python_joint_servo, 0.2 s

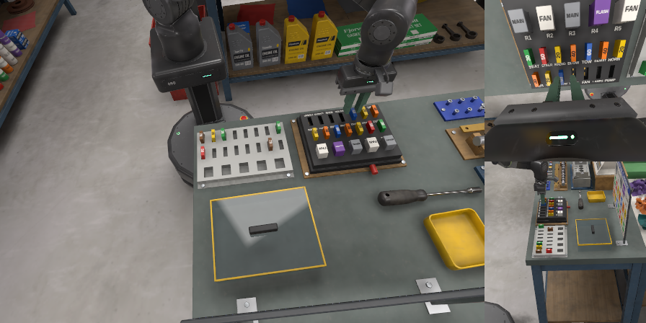R joints -47 53 62 0 65 54, 532 410 73, 0 0 -100, -12 -99 0, 19. Torso joints 471. Base. Camera 926 81 588, -52 3 -86, 21 97 -9
arm.servo_j([-0.819, 0.927, 1.082, -0.001, 1.131, 0.941])
arm.gripper.move(0.019)
torso.move(0.471)
base.move(0.000, 0.000, 0.000)

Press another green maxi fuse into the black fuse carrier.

arm.servo_j([-0.783, 0.861, 1.184, -0.001, 1.097, 0.905])
